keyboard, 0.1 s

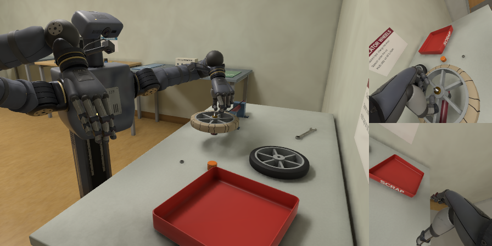R -196 212 547, 0 100 0, 66 0 -75, 96, tips 15 -12 123, 21 106 124, 4 106 125, -13 107 122, -28 104 102. L 130 308 948, 1 100 -5, -21 5 98, 17, tips 17 -24 106, 17 -70 108, 7 -43 74, -10 -40 66, -21 -39 60. Base. Camera 434, 0 35 94, 100 0 0

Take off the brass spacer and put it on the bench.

L> a2 f5 x1
